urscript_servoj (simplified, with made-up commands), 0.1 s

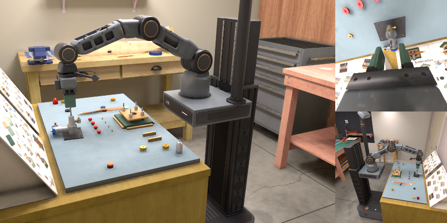R joints -7 53 56 0 71 13, 658 73 149, 0 0 -100, 11 99 0, 37. Torso joints 532. Base. Camera 852 1285 550, -42 -84 -34, -90 44 2
servoj([-0.1215, 0.9306, 0.9748, -0.0002, 1.2359, 0.2312])
rq_move(153)
set_torso([0.532])
set_base([0.000, 0.000, 0.0000])

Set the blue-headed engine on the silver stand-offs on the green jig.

servoj([-0.1216, 0.9384, 0.9795, 0.0002, 1.2233, 0.2318])
set_base([0.000, 0.000, 0.0006])
